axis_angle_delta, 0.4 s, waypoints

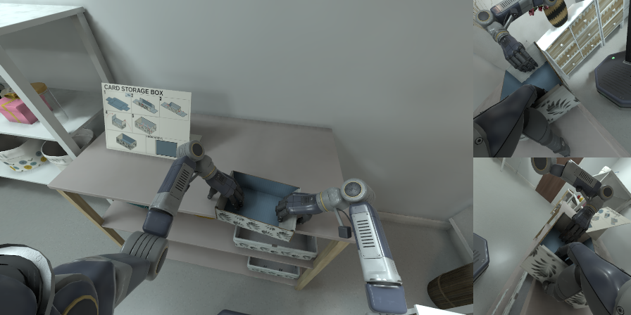R 455 -109 829, 1 15 -99, 6 99 15, 35, tips 15 25 123, 21 75 125, 4 75 125, -12 73 122, -28 75 109. L 495 128 818, 2 2 -100, 19 98 2, 96, tips 15 12 123, 21 -105 125, 4 -106 125, -13 -107 121, -28 -104 102. Base. Camera 109 14 1463, 69 12 -72, 17 -99 0

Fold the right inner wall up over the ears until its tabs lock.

right position: 0.0 -0.6 0.0; rotation: 0.37 0.09 -0.92 0.2; gripper: 1.0; thumb: 0.1 1.3 -0.3; index: 0.0 -1.1 -0.2; middle: 0.0 -0.7 -0.1; ring: 0.0 -0.5 0.0; little: 0.0 -0.5 0.0
left position: -0.2 0.1 -1.3; rotation: 0.99 0.16 0.04 3.2; thumb: 0.0 0.0 0.0; index: 0.0 -0.2 -0.1; middle: -0.2 0.1 0.2; ring: 0.0 0.0 0.0; little: 0.0 0.1 0.0
base: 0.0 0.0 0.0
